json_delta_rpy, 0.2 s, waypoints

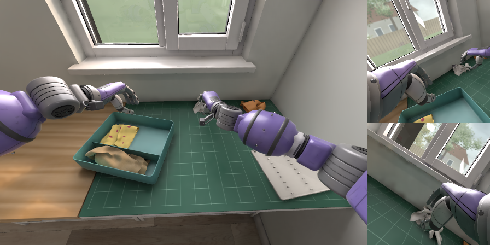R 691 -67 104, 54 17 -83, 81 16 56, 46, tips 15 16 124, 21 77 126, 4 77 126, -12 78 122. L 556 200 203, 29 -30 -91, -93 13 -34, 25, tips 15 -27 124, 21 -67 126, 4 -67 125, -13 -67 122. Base. Head 2 45. Camera 168 3 515, 71 3 -71, 4 -100 0

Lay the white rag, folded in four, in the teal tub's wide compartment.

{"right": {"position": {"x": 24.4, "y": 6.3, "z": -24.6}, "rotation": {"roll": -0.9, "pitch": -2.5, "yaw": -2.0}, "thumb": {"thumb_x": 0.1, "thumb_y": -0.2, "thumb_z": 0.0}, "middle": {"middle_x": 0.0, "middle_y": -0.8, "middle_z": 0.0}, "ring": {"ring_x": 0.0, "ring_y": 0.1, "ring_z": 0.0}}, "left": {"position": {"x": 0.0, "y": 0.1, "z": -0.1}, "rotation": {"roll": -0.1, "pitch": 0.0, "yaw": 0.0}, "thumb": {"thumb_x": 0.2, "thumb_y": 0.5, "thumb_z": 0.0}, "index": {"index_x": 0.0, "index_y": -0.2, "index_z": 0.0}, "middle": {"middle_x": 0.0, "middle_y": 0.3, "middle_z": 0.8}, "ring": {"ring_x": 0.0, "ring_y": -0.3, "ring_z": 0.0}}, "base": {"forward": -0.1, "left": 0.2, "turn_left": 0.0}, "head": {"pan": -0.1, "tilt": 0.0}}
